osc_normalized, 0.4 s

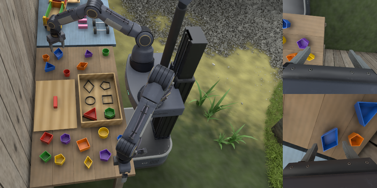R 590 -391 72, 0 0 -100, 88 48 0, 71. L 300 560 203, 0 0 -100, 0 100 0, 110. Base. Camera 482 1043 1439, -23 -58 -79, -97 19 14

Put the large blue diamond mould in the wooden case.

[-0.003, 0.007, -0.035, -0.001, 0.001, -0.007, -0.29, 0.000, 0.000, 0.000, 0.000, 0.000, 0.000, -1.00, 0.000, 0.000, 0.000]
